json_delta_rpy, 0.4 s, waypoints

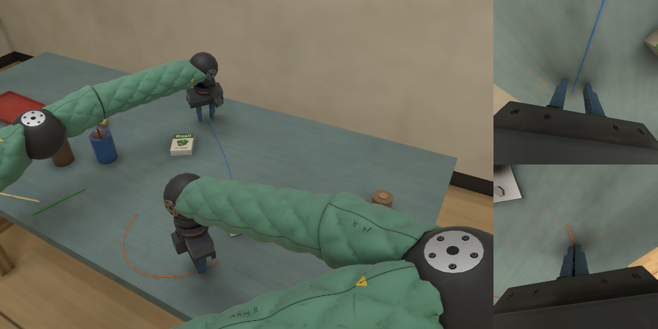R 470 -325 13, 0 0 -100, -77 -64 0, 2. L 1068 -140 15, 21 15 -97, -57 82 0, 30. Camera -53 -599 742, 76 22 -62, 24 -97 -5

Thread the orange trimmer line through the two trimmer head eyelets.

{"right": {"position": {"x": 1.1, "y": 0.5, "z": 15.7}, "rotation": {"roll": -0.4, "pitch": -0.2, "yaw": -10.3}, "grip": 0.00}, "left": {"position": {"x": -17.4, "y": 2.4, "z": 38.4}, "rotation": {"roll": -0.2, "pitch": 1.0, "yaw": -6.8}}}
